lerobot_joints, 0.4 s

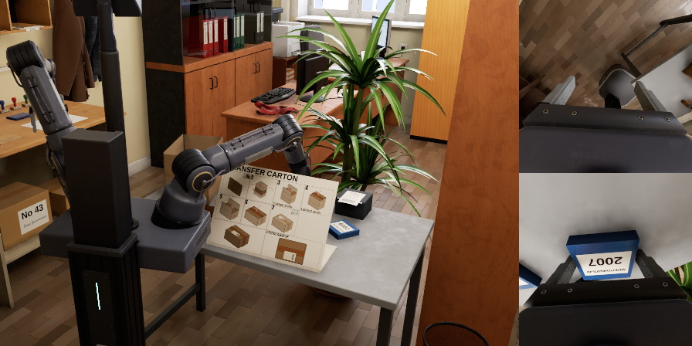R joints 44 62 25 67 -74 45 -107, 565 -524 15, 17 -29 -94, 86 51 0, 101. L joints 42 4 13 93 -19 74 5, 351 459 332, 0 0 -100, 49 -87 0, 104. Torso joints 561. Base. Camera -1366 -690 932, 91 18 -37, 20 -98 2
{"right_j1.pos": 43.7, "right_j2.pos": 61.6, "right_j3.pos": 24.6, "right_j4.pos": 67.1, "right_j5.pos": -74.0, "right_j6.pos": 44.6, "right_j7.pos": -107.2, "right_grip.pos": 91, "left_j1.pos": 42.2, "left_j2.pos": 4.0, "left_j3.pos": 13.5, "left_j4.pos": 93.1, "left_j5.pos": -19.4, "left_j6.pos": 73.7, "left_j7.pos": 4.7, "left_grip.pos": 94, "t1.pos": 560.6, "forward.pos": 0.0, "left.pos": 0.0, "turn_left.pos": 0.0}

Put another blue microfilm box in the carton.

{"right_j1.pos": 43.6, "right_j2.pos": 60.1, "right_j3.pos": 24.9, "right_j4.pos": 67.9, "right_j5.pos": -73.2, "right_j6.pos": 45.4, "right_j7.pos": -107.7, "right_grip.pos": 82, "left_j1.pos": 42.2, "left_j2.pos": 3.9, "left_j3.pos": 13.4, "left_j4.pos": 93.2, "left_j5.pos": -19.4, "left_j6.pos": 73.7, "left_j7.pos": 4.7, "left_grip.pos": 94, "t1.pos": 560.6, "forward.pos": 0.1, "left.pos": -0.2, "turn_left.pos": 0.0}
